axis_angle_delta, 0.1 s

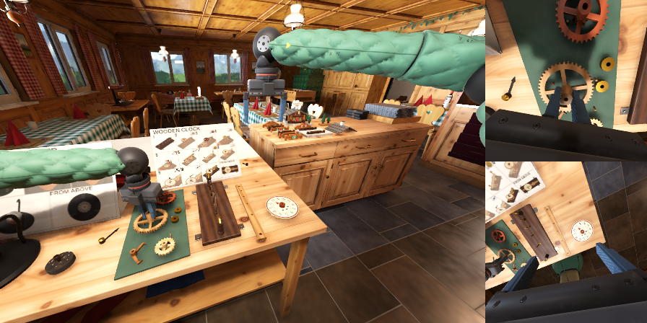R 726 -142 367, 0 0 -100, 0 -100 0, 110. L 626 273 62, 0 0 -100, -13 -99 0, 20. Base. Camera 153 -7 496, 89 -9 -45, -10 -99 0

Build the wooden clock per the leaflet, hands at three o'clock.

right position: 0.0 -0.1 0.0; rotation: 0.36 -0.93 -0.06 0.1
left position: 0.2 -2.2 4.3; rotation: -0.11 0.08 -0.99 0.5; gripper: 0.0
base: 0.0 0.0 0.0
